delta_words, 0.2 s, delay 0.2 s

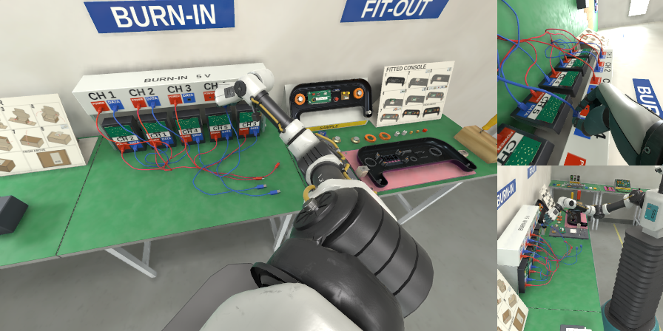R -87 450 701, -14 70 70, -98 0 -20, 2, tips 15 35 124, 17 59 126, 7 45 63, -10 43 56, -22 42 51. Base. Head -49 49. Camera 688, 1 76 65, 100 -2 0

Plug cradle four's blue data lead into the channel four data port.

R left 5 up 2 away 15 tipaway 1 close 2t502507498i500492497m500500500r500500501l500500500 B500500500
